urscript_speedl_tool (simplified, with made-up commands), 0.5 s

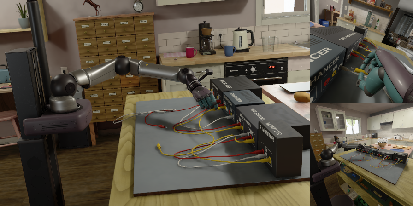R 231 470 1418, 42 86 -30, 8 -36 -93, 0, tips 16 35 106, 19 55 108, 6 45 63, -10 43 56, -22 42 51. Base. Camera 547, -2 28 96, 100 8 0

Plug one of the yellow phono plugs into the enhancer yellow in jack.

speedl(in_tool([0.002, -0.034, 0.055, -0.07, -0.02, 0.02]), a=5)
rq_move(255)
set_thumb([-0.003, -0.011, 0.008])
set_index([-0.004, 0.010, 0.008])
set_middle([0.000, 0.000, 0.000])
set_ring([0.000, 0.000, 0.000])
set_little([0.000, 0.000, 0.000])
set_base([0.000, 0.000, 0.000])
